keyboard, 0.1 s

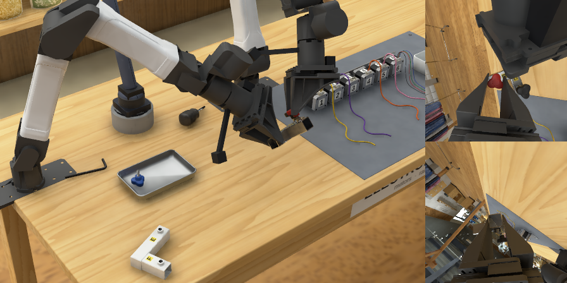R 144 889 1191, 81 58 9, -56 70 44, 25. L 178 831 1224, 3 79 -61, -15 61 78, 29. Camera 986, 1 60 80, 100 -2 0

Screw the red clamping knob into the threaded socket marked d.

R> x10 L> w1 i6 e9 l6 x3
